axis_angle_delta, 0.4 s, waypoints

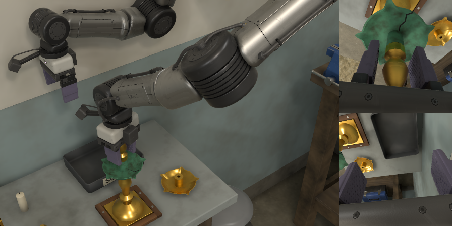R 463 -301 1123, 0 0 -100, 0 -100 0, 94. L 419 -90 1023, -1 0 -100, -95 -31 1, 44. Base. Camera 793 653 1769, -46 -65 -61, -81 59 -2

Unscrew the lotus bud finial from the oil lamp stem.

right position: 0.0 0.0 0.0
left position: 0.1 0.0 0.0; gripper: 0.4
base: 0.0 0.0 0.0
